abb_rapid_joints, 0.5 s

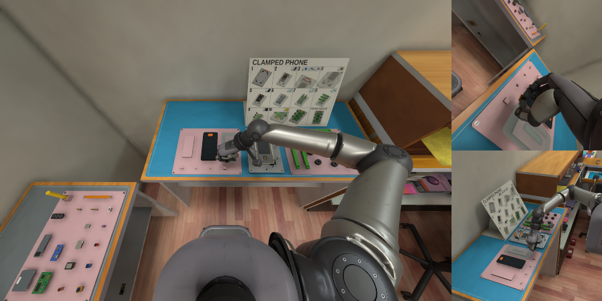R joints 84 50 82 117 -82 -47 -30, 393 -2 67, 0 0 -100, 0 100 0, 3, tips 15 26 90, 16 49 92, 5 36 60, -8 34 53. Torso joints 831. Base. Head 0 59. Camera 119 -1 603, 51 0 -86, 0 -100 0
MoveAbsJ [84.0,50.0,82.4,117.0,-81.6,-47.3,-29.9], vmax, fine, tool0;
g_MoveTo 3.5;
Set_thumb [14.7,26.2,90.5];
Set_index [15.6,48.5,92.2];
Set_middle [5.5,36.1,59.6];
Set_ring [-8.3,33.8,53.1];
Set_torso [830.9];
Set_base [0.0,0.0,0.0];
Set_head [0.1,59.0];

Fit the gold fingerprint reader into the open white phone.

MoveAbsJ [84.4,66.9,85.9,111.1,-66.8,-56.0,-52.4], vmax, fine, tool0;
g_MoveTo 0.8;
Set_thumb [15.0,28.1,89.9];
Set_index [16.2,46.8,90.7];
Set_middle [5.5,36.1,59.5];
Set_ring [-8.3,33.8,53.4];
Set_base [-0.2,0.2,0.0];
